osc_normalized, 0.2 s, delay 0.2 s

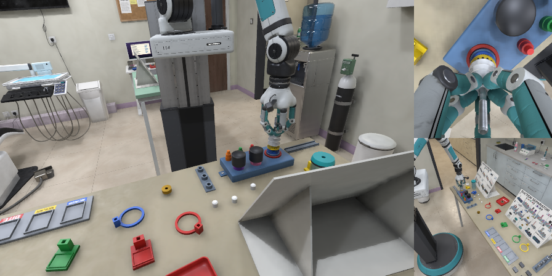R 456 283 982, 0 0 -100, -100 1 0, 12, tips 0 -14 145, 13 -5 146, 8 11 145, -9 11 145, -13 -4 145. Base. Camera 1064 8 1319, -87 7 -48, 12 99 -7

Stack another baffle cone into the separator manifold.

[-0.001, 0.003, 0.000, 0.000, 0.000, 0.000, 0.80, 0.000, -0.008, 0.000, 0.007, -0.003, -0.002, 0.009, 0.006, -0.001, -0.007, 0.006, 0.000, -0.007, -0.002, -0.002, 0.000, 0.000, 0.000]
